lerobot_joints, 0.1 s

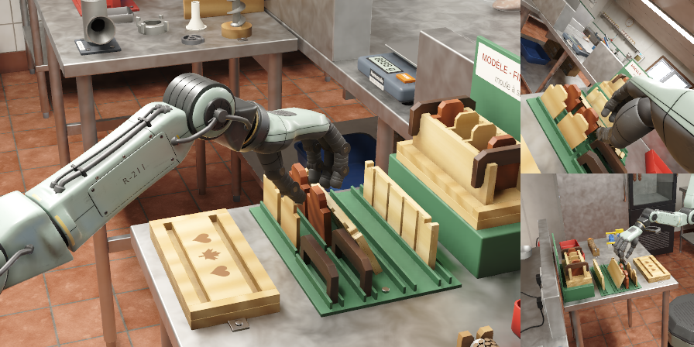R joints -21 13 98 -2 -54 -5, 688 235 116, 35 3 -94, 86 39 34, 23, tips 20 35 149, 27 78 150, 5 77 150, -16 78 145. Torso joints 765. Base. Camera 237 -780 694, 31 84 -45, 94 -35 0
{"j1.pos": -20.6, "j2.pos": 12.6, "j3.pos": 98.3, "j4.pos": -2.4, "j5.pos": -53.9, "j6.pos": -5.0, "grip.pos": 20, "thumb_x.pos": 19.7, "thumb_y.pos": 35.5, "thumb_z.pos": 148.9, "index_x.pos": 27.1, "index_y.pos": 77.7, "index_z.pos": 149.9, "middle_x.pos": 5.0, "middle_y.pos": 77.4, "middle_z.pos": 149.9, "ring_x.pos": -16.4, "ring_y.pos": 78.1, "ring_z.pos": 145.5, "t1.pos": 764.9, "forward.pos": 0.0, "left.pos": 0.0, "turn_left.pos": 0.0}

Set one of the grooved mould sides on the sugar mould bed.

{"j1.pos": -23.8, "j2.pos": 12.1, "j3.pos": 95.3, "j4.pos": -18.1, "j5.pos": -48.8, "j6.pos": 13.6, "grip.pos": 20, "thumb_x.pos": 19.9, "thumb_y.pos": 35.5, "thumb_z.pos": 148.9, "index_x.pos": 27.1, "index_y.pos": 77.8, "index_z.pos": 149.9, "middle_x.pos": 5.0, "middle_y.pos": 77.1, "middle_z.pos": 149.8, "ring_x.pos": -16.4, "ring_y.pos": 78.1, "ring_z.pos": 145.5, "t1.pos": 764.9, "forward.pos": 0.0, "left.pos": 0.0, "turn_left.pos": 0.0}
